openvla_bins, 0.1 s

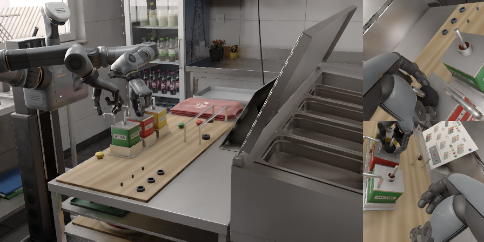R -270 -39 1487, -1 95 30, 88 -14 46, 36, tips 17 21 124, 26 73 125, 6 73 125, -13 40 66. L -176 -42 1739, 1 95 31, -68 -23 70, 19, tips 17 -22 123, 26 -71 124, 6 -44 69, -13 -41 61. Base. Camera 649, -2 -95 -31

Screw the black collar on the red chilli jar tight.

128 128 128 128 128 128 97 128 128 128 128 128 128 128 128 128 128 128 128 128 128 127 129 164 140 9 128 127 128 128 129 128 128 128 127 128 128 128 128 128 128
